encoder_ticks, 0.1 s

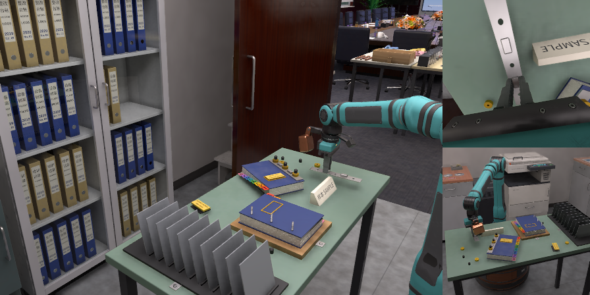R joints 18 -6 112 0 73 -36, 563 -161 48, 0 1 -100, -31 95 0, 13. Base. Camera -248 1011 695, 72 -58 -38, -62 -78 0
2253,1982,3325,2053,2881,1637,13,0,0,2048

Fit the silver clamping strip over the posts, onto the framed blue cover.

2204,1951,3287,2051,2953,1691,0,0,0,2048
